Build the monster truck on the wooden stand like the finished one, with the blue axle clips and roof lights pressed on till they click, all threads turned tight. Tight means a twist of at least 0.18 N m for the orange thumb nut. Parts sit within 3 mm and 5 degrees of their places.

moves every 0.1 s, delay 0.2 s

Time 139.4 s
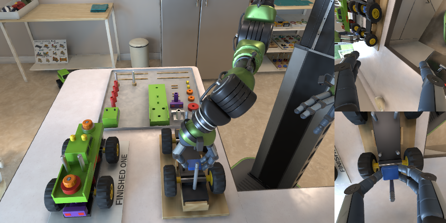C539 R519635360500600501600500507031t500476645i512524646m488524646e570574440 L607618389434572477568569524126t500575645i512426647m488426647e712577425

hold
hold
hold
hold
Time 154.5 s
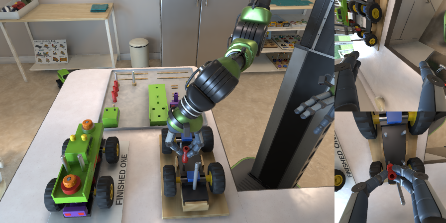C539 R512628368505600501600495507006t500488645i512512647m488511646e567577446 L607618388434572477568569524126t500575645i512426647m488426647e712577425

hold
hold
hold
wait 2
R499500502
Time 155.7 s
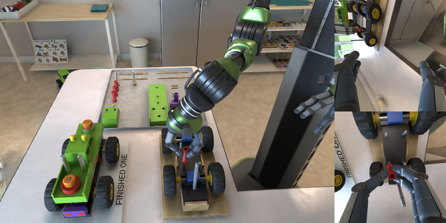C539 R512628369505600501600495507006t500488645i512512647m488511646e567577446 L607618388434572477568569524126t500575645i512426647m488426647e712577425

R498501500500501497500
R497502500
R498503500501500498500
R499505500
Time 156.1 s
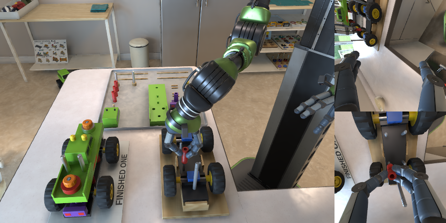C539 R511629369507600501600493506006t500488645i512512647m488511646e566576445 L607618389434572477568569524126t500575645i512426647m488426647e712577425

R500508501
R501515501
R501520502
R501520501
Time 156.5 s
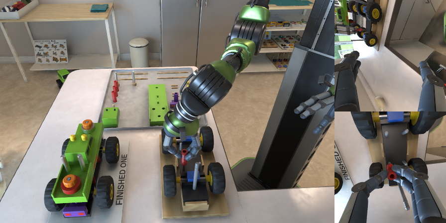C539 R511631368508600502599491506006t500488645i512512647m488511646e565575444 L607618388434572477568569524126t500575645i512426647m488426647e712577425

R500516501
R500509501
hold
hold
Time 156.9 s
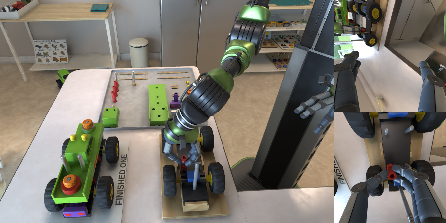C539 R511638368508600502599491506006t500488645i512512647m488511646e565575444 L607618388434572477568569524126t500575645i512426647m488426647e712577425

hold
R502498502t500504499i500496499m500497499
Rt500499500i500499500m500499500
R502498502t500499500i500501500m500502500
R501498501t500498500i500503500m500503500
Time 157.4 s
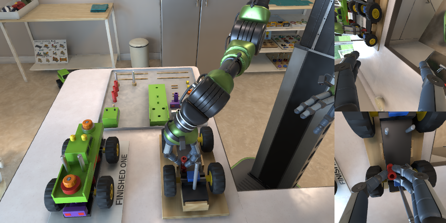C539 R511638368508600502599492506007t500488645i512512647m488511646e565575444 L607618388434572477568569524126t500575645i512426647m488426647e712577425

Rt500497500i500504500m500504500
R500496501t500494500i500506500m500507500
R499487505
R495477510499501501500t500497500i500502500m500503500
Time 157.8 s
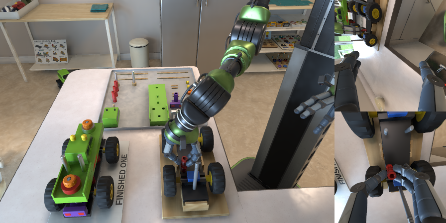C539 R512638369508600502599492506012t500485646i512515647m488514647e566576444 L607618388434572477568569524126t500575645i512426647m488426647e712577425

R484477525499503501500t500497500i500503499m500503500
R473485541500506500500
R466494553500507500500m500502500
R463498557500508500500i500501500
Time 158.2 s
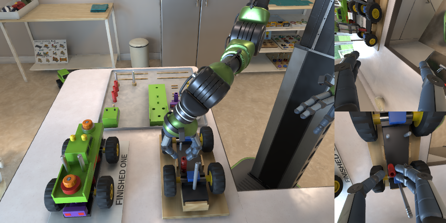C539 R510632371507600501600493505022t500480646i512519647m488519647e566577447 L607618388434572477568569524126t500575645i512426647m488426647e712577425

R463499557500508501500
R463500557500508501500
R463500556500507501500
R463500556500507500500
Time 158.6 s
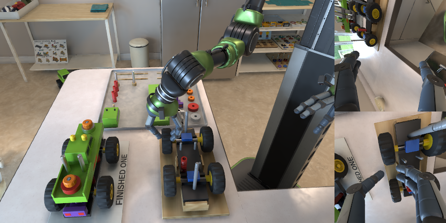C539 R497630390508600500600492496026t500478646i512521646m488521647e563581457 L607618389434572477568569524126t500575645i512426647m488426647e712577425

R464500556500508500500
R463499556500508501500
R463500556500508501500
R463499556500507501500
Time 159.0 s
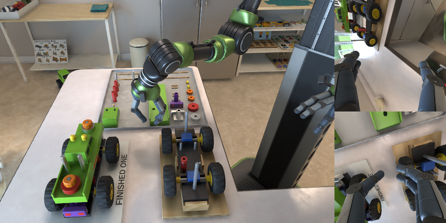C539 R483631410508600499599492487026t500478646i512521646m488521647e561584465 L607618389434572477568569524126t500575645i512426647m488426647e712577425

R464500556501507501500
R464499556500508501500
R464500556500508501500
R463500556500508501500
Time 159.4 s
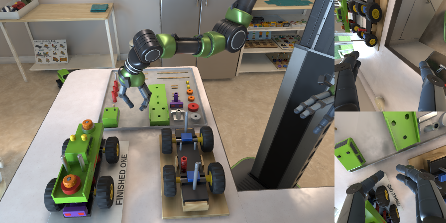C539 R470631429507600498597493478026t500478646i512521646m488521647e556584471 L607618389434572477568569524126t500575645i512426647m488426647e712577425

R463500556501507501500
R464499555501508501500
R464499555500508501500
R465502555500508501500
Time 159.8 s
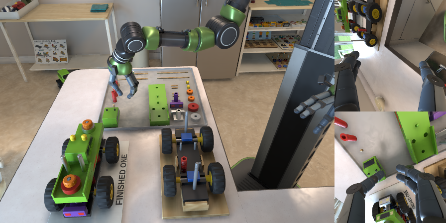C539 R457631449506600498595493468026t500478646i512521646m488521647e550582476 L607618389434572477568569524126t500575645i512426647m488426647e712577425

R467512551500507501500
R471523545500506501500
R481531530
R490531517
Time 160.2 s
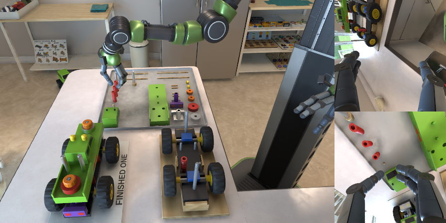C539 R444632468505600497591494460026t500478646i512521646m488521647e541578481 L607618389435572477568569524126t500575645i512426647m488426647e712577425

R497521505
R501510501
R501501500
hold
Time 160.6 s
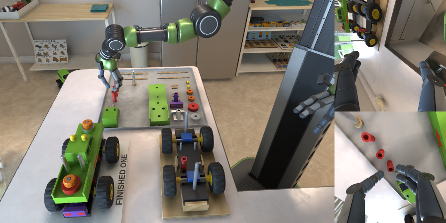C539 R438643476505600497590494457026t500478646i512521646m488521647e536574484 L606618389435572477568569524126t500575645i512426647m488426647e712577425

hold
hold
hold
hold
hold
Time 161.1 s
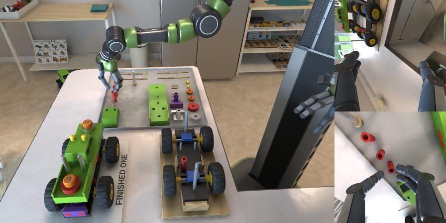C539 R438644476505600497590494457026t500478646i512521646m488521647e536574484 L607618389435572477568569524126t500575645i512426647m488426647e712577425

R502499499
hold
R502499499
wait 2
R502506499501501500500
R502514499t500505500i500496500m500495500
